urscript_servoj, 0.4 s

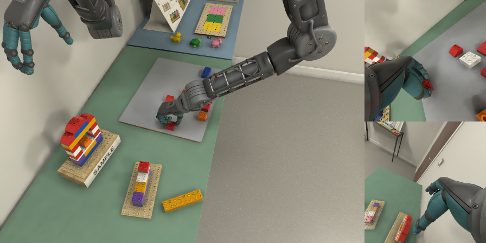R joints 5 -7 -31 142 -24 -115 14, 380 -85 475, 0 0 -100, 100 0 0, 96, tips 15 -12 123, 21 106 124, 4 106 125, -13 107 122. L joints -21 32 -52 100 27 -29 -41, 113 45 34, 1 0 -100, -18 98 0, 27, tips 15 -24 124, 24 -66 125, 6 -66 125, -10 -40 65. Torso joints 624. Base. Camera 653 391 800, -56 -31 -77, -47 88 0
servoj([0.0888, -0.1225, -0.5469, 2.4789, -0.4122, -2.0038, 0.2461]) # right
rq_move(0) # right
set_thumb([0.015, -0.012, 0.123]) # right
set_index([0.021, 0.106, 0.124]) # right
set_middle([0.004, 0.106, 0.125]) # right
set_ring([-0.013, 0.107, 0.122]) # right
servoj([-0.3741, 0.5642, -0.9121, 1.7401, 0.4785, -0.5066, -0.7176]) # left
rq_move(185) # left
set_thumb([0.015, -0.024, 0.124]) # left
set_index([0.024, -0.066, 0.125]) # left
set_middle([0.006, -0.066, 0.125]) # left
set_ring([-0.010, -0.040, 0.065]) # left
set_torso([0.624])
set_base([0.000, 0.000, 0.0000])

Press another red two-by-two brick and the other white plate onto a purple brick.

servoj([0.0864, -0.1216, -0.5481, 2.4803, -0.4127, -2.0035, 0.2468]) # right
servoj([-0.5039, 0.6068, -0.8587, 1.9089, 0.3699, -0.5663, -0.6590]) # left
rq_move(227) # left
set_thumb([0.020, -0.065, 0.107]) # left
set_index([0.020, -0.045, 0.117]) # left
set_middle([0.005, -0.048, 0.116]) # left
set_ring([-0.010, -0.040, 0.060]) # left
